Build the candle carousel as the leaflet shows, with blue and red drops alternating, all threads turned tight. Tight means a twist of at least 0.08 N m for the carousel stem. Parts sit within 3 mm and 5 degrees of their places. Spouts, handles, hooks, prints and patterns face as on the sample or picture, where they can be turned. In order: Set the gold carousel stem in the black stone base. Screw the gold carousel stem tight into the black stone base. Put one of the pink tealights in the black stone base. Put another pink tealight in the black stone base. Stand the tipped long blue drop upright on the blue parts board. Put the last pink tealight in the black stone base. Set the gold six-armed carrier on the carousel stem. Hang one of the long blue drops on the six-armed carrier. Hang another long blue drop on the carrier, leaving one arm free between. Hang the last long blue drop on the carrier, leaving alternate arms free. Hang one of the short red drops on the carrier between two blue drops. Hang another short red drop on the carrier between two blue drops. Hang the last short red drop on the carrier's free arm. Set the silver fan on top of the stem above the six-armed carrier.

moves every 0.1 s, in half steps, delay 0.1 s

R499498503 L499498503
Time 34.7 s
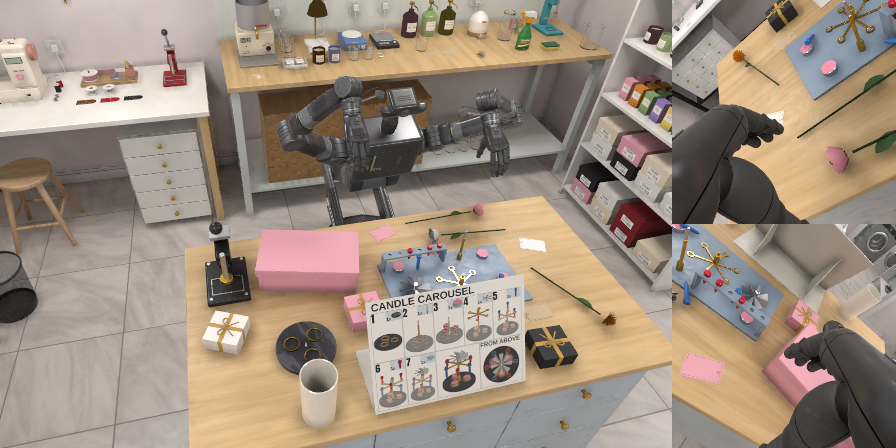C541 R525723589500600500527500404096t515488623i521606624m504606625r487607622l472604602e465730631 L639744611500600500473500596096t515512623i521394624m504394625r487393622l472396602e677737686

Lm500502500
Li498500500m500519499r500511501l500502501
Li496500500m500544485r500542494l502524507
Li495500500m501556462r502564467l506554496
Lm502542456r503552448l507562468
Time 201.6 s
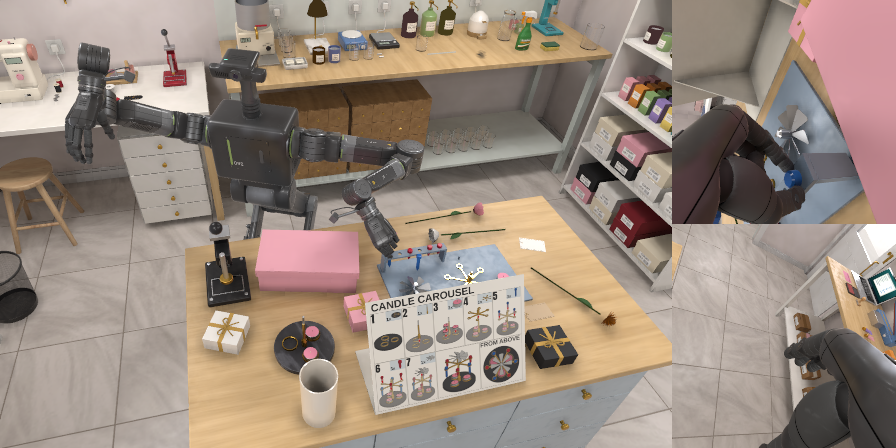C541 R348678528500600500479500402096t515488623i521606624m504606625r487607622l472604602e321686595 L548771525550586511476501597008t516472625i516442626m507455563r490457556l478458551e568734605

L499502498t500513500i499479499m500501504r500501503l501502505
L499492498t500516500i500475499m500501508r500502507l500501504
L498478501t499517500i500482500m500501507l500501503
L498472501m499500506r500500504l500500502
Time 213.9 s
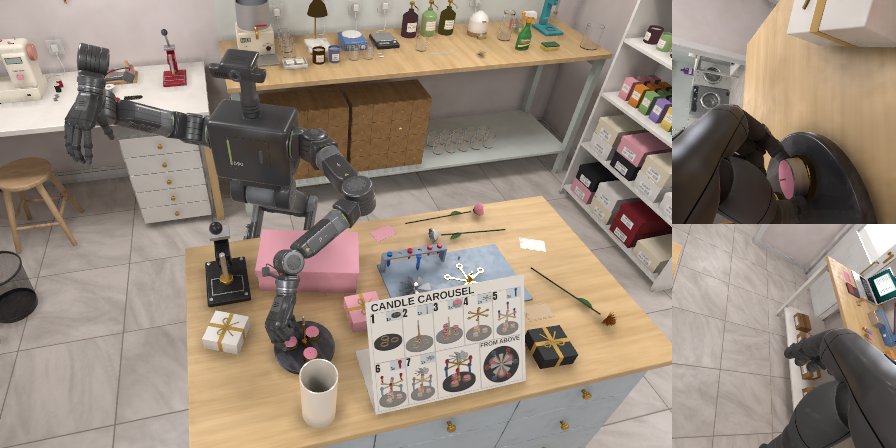C541 R348678527500600500479500402096t515488623i521606624m504606625r487607622l472604602e321686596 L474783450539587470560501580021t514480624i515432626m506456564r490458558l478459552e523725540

Lt501500500i500501500
Lt500501500i500499500
Lt500501500i500498500
L501500502t500502500i500497500
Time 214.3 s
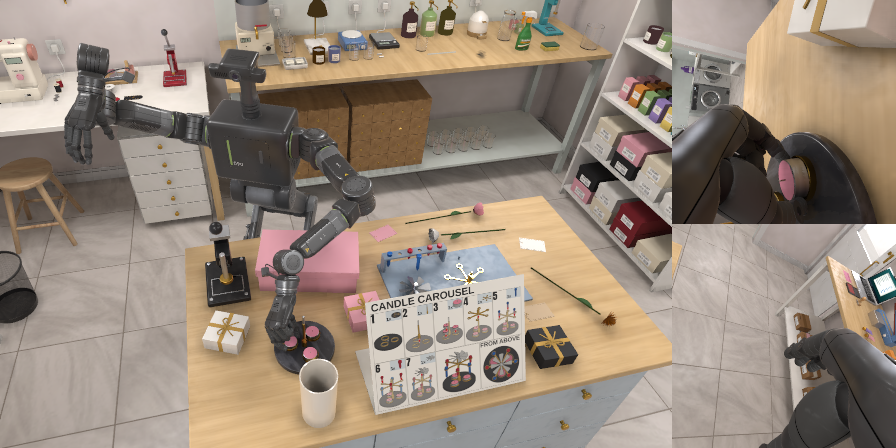C541 R348678527500600500479500402096t515488623i521606624m504606625r487607622l472604602e321686595 L474783450539587470559501580023t514482624i515431626m506456564r490458558l478459552e522725540

L501498502t500503500i500497500
L501486502t501509500i500488500m500501504r500501502l500501502
L501472502t502513500i500487500m500500506r500503503l500501504
L500464500t501508500m500501507r500501506l500501503
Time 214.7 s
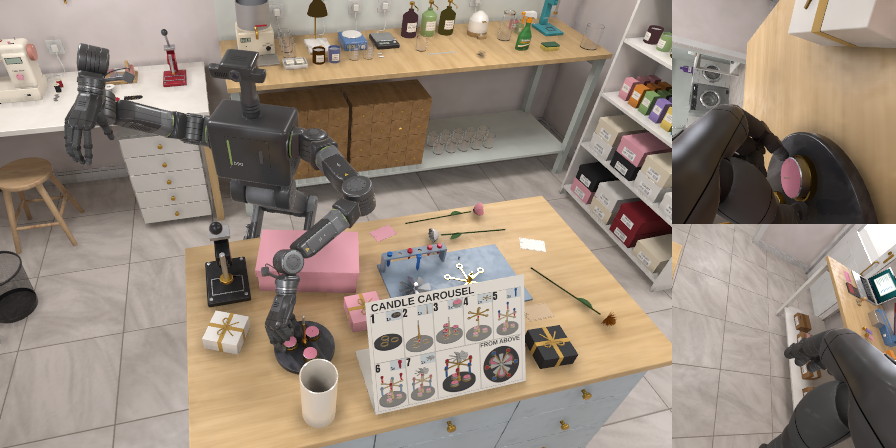C541 R348678527500600500479500402096t515488623i521606624m504606625r487607622l472604602e321686595 L474782450539587470559501581032t514487624i515423626m506456566r490459559l478459553e522725540

L499466503t500501500i500496500m500500506
L499478503t500497500m500500504l500500502
Lt500497500r500500502
Lm500500501r500500502
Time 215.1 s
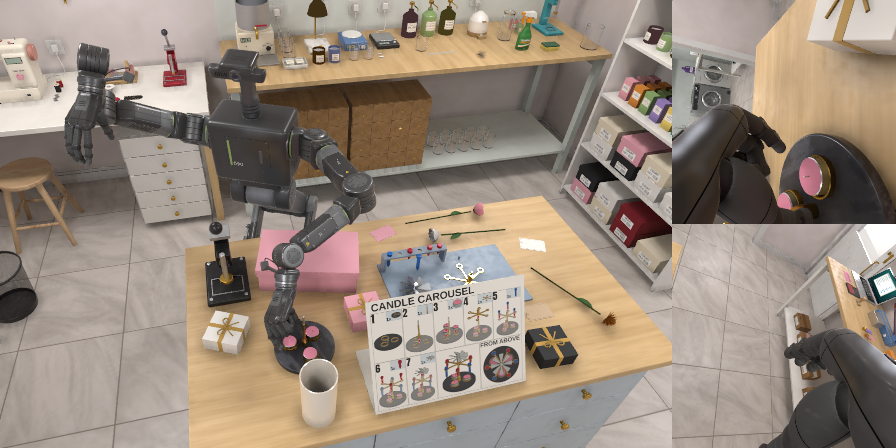C541 R348678527500600500479500402096t515488623i521606624m504606625r487607622l472604602e321686596 L474777450539587470559501581039t515491624i515416626m506456573r490459564l478460556e523723541

Lm500500501l501500502
Lr500500501
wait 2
L502498504l500501501
L505498504
hold
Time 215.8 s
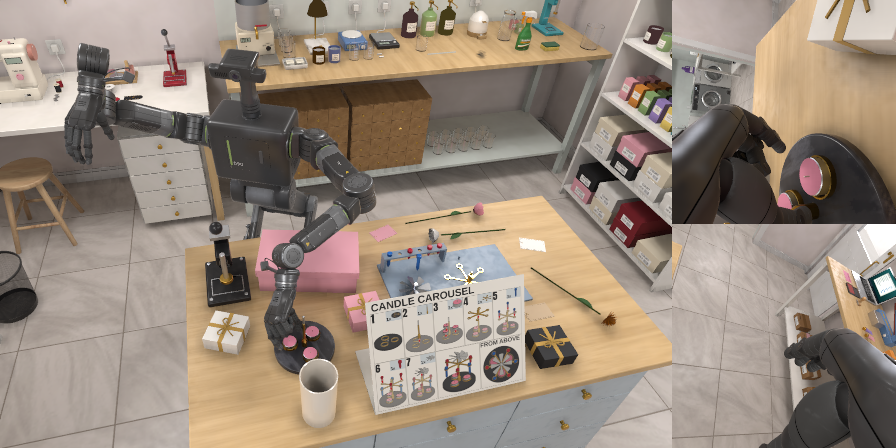C541 R348678527500600500479500402096t515488623i521606624m504606625r487607622l472604602e321686596 L474777450539587470559501581038t515490624i515416626m506456574r490460566l478460559e523723541

hold
hold
L498480517t500495500i500504500
L498462535501498502500i500509500
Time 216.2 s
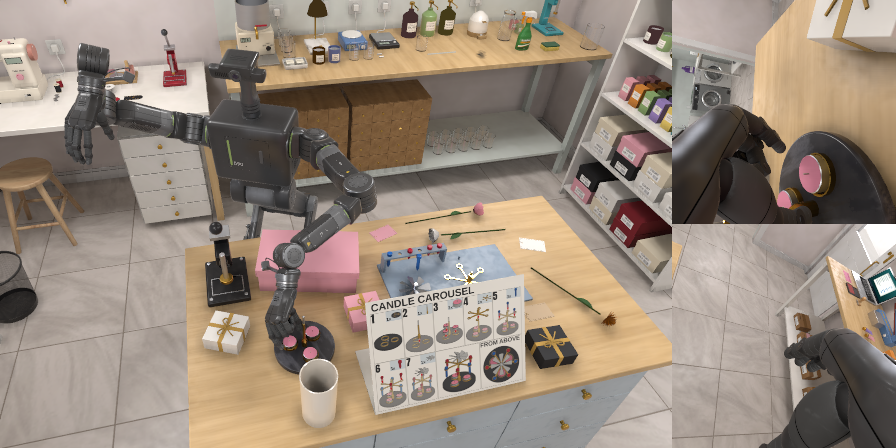C541 R348678527500600500479500402096t515488623i521606624m504606625r487607622l472604602e321686596 L475777450539587470559501581038t515490624i515416626m506456574r490460566l478461559e523723541

L514446553502496504500i500504500e542472528
L536444569503494505500t500496500i500505500e556468538
L561448574504492507500
L578462572506490508500t500497500
